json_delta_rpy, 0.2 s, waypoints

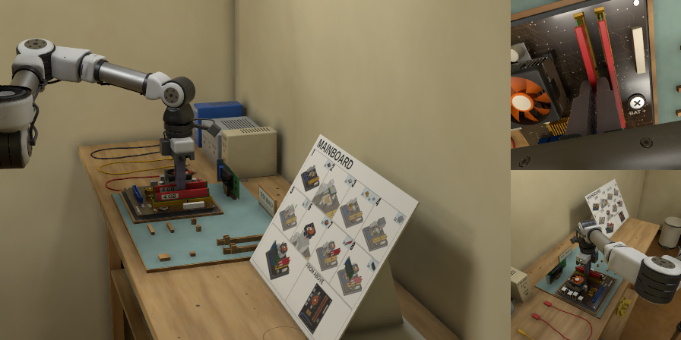R 638 136 69, 0 0 -100, 0 -100 0, 5. Camera 226 -1751 728, 29 91 -31, 95 -30 0

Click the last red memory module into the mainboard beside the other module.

{"arm": {"position": {"x": 0.2, "y": 0.3, "z": -8.8}, "grip": 0.00}}
